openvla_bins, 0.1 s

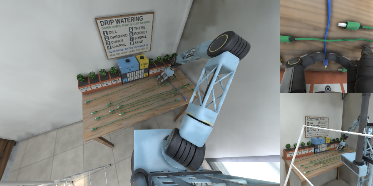R 308 -174 1122, -16 47 87, -87 34 -35, 0, tips 0 -15 156, 30 115 165, 0 8 158, -30 108 170. Base. Head -2 54. Camera 1606, 0 -59 -81

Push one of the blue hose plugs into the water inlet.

128 128 128 128 128 128 0 128 128 128 128 128 128 128 128 128 128 126 129 128 128 128 128 128
